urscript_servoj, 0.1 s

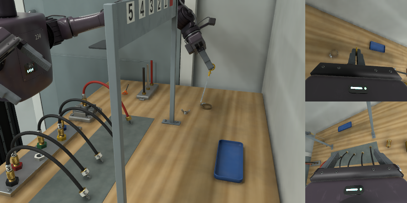R joints 88 118 -34 141 -73 29 -35, 360 -346 283, 72 17 -68, -9 -94 -33, 110. L joints 103 32 -88 60 -62 7 -52, 742 161 190, 54 -36 -76, -2 -91 41, 4. Torso joints 582. Base. Camera 748 -867 493, -19 89 -40, 98 21 0
servoj([1.5284, 2.0642, -0.6010, 2.4528, -1.2717, 0.4980, -0.6105]) # right
rq_move(0) # right
servoj([1.7944, 0.5648, -1.5316, 1.0502, -1.0906, 0.1288, -0.9104]) # left
rq_move(246) # left
set_torso([0.582])
set_base([0.000, 0.000, 0.0000])

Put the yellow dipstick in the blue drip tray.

servoj([1.5294, 2.0654, -0.6008, 2.4534, -1.2721, 0.4991, -0.6108]) # right
servoj([1.7946, 0.5667, -1.5307, 1.0541, -1.0902, 0.1270, -0.9088]) # left
rq_move(255) # left
set_base([0.027, 0.030, -0.1143])
